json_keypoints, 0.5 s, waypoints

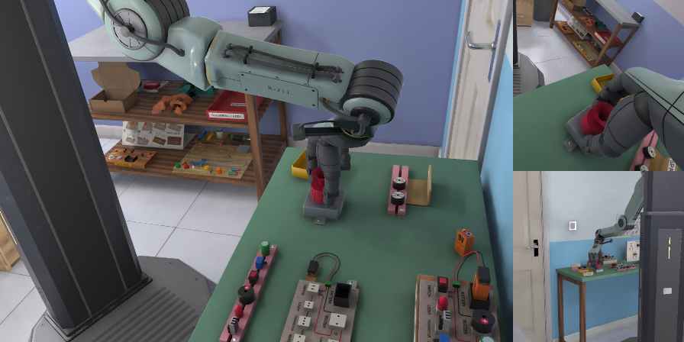R 490 260 50, -6 -7 -100, -76 65 0, 51, tips 19 21 148, 30 91 150, 8 91 150, -13 49 79. Base. Camera 897 -296 529, -61 58 -53, 73 67 -10
{"arm": {"points": [497.1, 267.7, 169.7, 516.7, 236.7, 50.1, 462.9, 282.9, 50.3], "thumb": [19.3, 21.0, 148.4], "index": [30.5, 90.7, 150.2], "middle": [8.4, 91.4, 149.6], "ring": [-13.5, 48.6, 79.3]}, "base": [0.0, 0.0, 0.000]}

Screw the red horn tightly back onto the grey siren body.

{"arm": {"points": [496.8, 267.9, 169.7, 506.9, 245.0, 50.1, 472.3, 274.8, 50.2], "thumb": [19.5, 28.9, 147.6], "index": [30.7, 80.6, 149.5], "middle": [8.3, 83.8, 148.8], "ring": [-13.5, 48.8, 79.0]}, "base": [0.1, 0.0, 0.000]}
